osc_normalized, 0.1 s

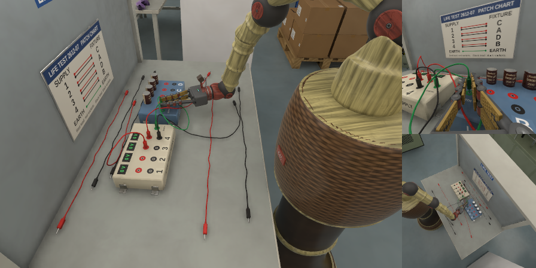R 553 -415 96, 98 19 -7, 19 -98 0, 11. Base. Camera 481 472 730, -7 -73 -68, -100 9 0

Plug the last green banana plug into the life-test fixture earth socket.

[-0.005, -0.004, -0.021, 0.000, 0.000, 0.000, 1.00, 0.000, 0.000, 0.000]
